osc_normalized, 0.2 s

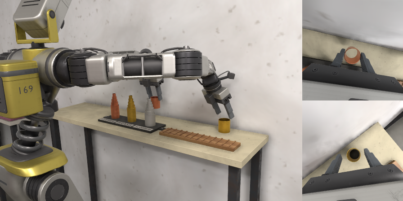R 556 -446 79, 41 -20 -89, -44 -90 0, 69. L 566 -89 108, 29 0 -96, -2 -100 0, 47. Base. Camera -481 -879 393, 77 60 -22, 61 -79 -4

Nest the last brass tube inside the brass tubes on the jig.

[0.000, 0.000, 0.000, 0.000, 0.000, 0.000, -0.25, -0.056, 0.077, 0.079, 0.000, 0.000, 0.000, 0.33, 0.000, 0.000, 0.000]
